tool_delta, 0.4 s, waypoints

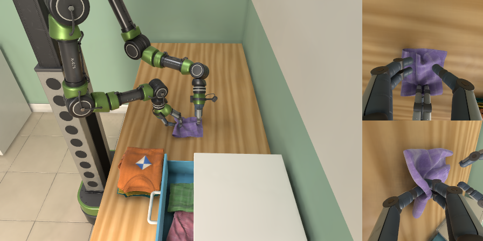R -28 953 1014, 63 78 -2, 78 -63 -2, 0, tips 0 -4 141, 12 8 145, -12 9 145. L 75 913 1019, 1 100 1, -4 1 -100, 38, tips 0 28 146, 12 -27 147, -12 -27 146. Base. Camera 1765, -1 67 74, 100 1 0

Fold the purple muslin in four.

R500500500t500512493i500488494m500487493 L499504522500500500499t500500500i500500500m500500500 B500500500
